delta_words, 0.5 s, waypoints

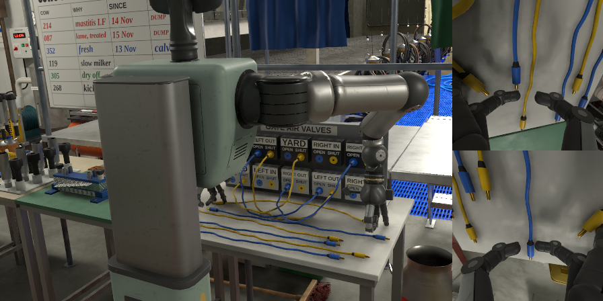R 407 645 1307, -8 97 -23, 48 24 84, 21, tips 0 -20 129, 23 104 128, 0 19 131, -23 103 129. L -118 645 1585, -15 97 -18, -51 -23 -83, 21, tips 0 20 129, 23 -102 129, 0 -19 130, -23 -103 129. Base. Camera 668, -2 27 96, 100 6 0

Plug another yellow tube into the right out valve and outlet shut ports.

R right 5 up 24 away 31 tipaway 3 ccw 1 tipright 12 close 1t500500500i500498501m500500500r500500500 L right 25 up 24 away 17 tipaway 12 cw 1 tipleft 3t500500500i500500501m500499500r500500501 B500500500
